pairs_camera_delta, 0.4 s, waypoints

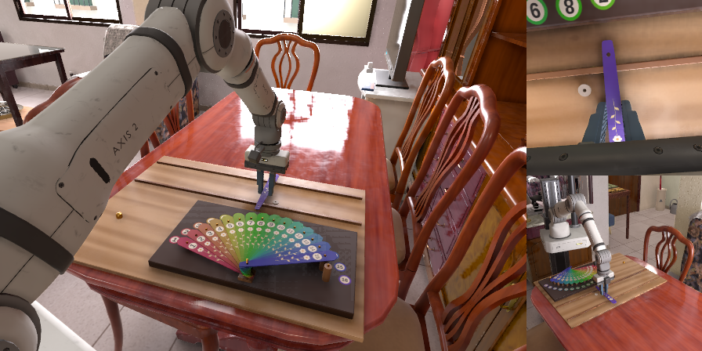R 7 40 885, -3 86 51, -96 -17 24, 19. Base. Camera 513, 3 -86 -51

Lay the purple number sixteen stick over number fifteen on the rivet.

position x=+2 y=-32 z=-38 rotation rx=-0.1 ry=+3.4 rz=+2.0 grip=-4 | base forward=+0 left=+0 turn_left=+0.0
